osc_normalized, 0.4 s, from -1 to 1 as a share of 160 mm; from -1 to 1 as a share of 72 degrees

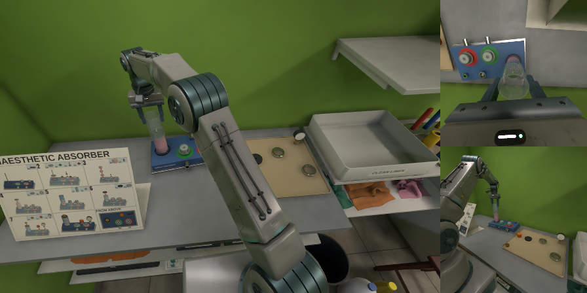R 637 304 226, -1 1 -100, -9 100 1, 57. Base. Camera 2 139 723, 67 -10 -73, -15 -99 0

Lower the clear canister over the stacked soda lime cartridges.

[0.005, 0.000, -0.062, 0.001, 0.007, 0.000, 0.15, 0.000, 0.000, 0.000]
